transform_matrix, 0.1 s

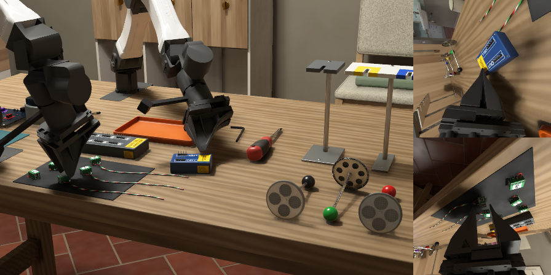R 290 -316 27, 13 37 -92, -91 41 3, 31. L 500 -141 40, 63 -54 -56, -41 38 -83, 0. Camera 999 -1210 487, -39 86 -34, 91 41 -2
right matrix: -0.387 -0.912 0.134 0.290 -0.835 0.408 0.369 -0.316 -0.391 0.030 -0.920 0.027; gripper: 0.031
left matrix: -0.661 -0.414 0.626 0.500 -0.750 0.383 -0.539 -0.141 -0.016 -0.826 -0.563 0.040; gripper: 0.000

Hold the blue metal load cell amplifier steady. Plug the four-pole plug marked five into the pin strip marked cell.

right matrix: -0.397 -0.910 0.119 0.289 -0.832 0.412 0.371 -0.315 -0.387 0.048 -0.921 0.023
left matrix: -0.655 -0.406 0.637 0.504 -0.755 0.376 -0.537 -0.142 -0.022 -0.833 -0.553 0.036
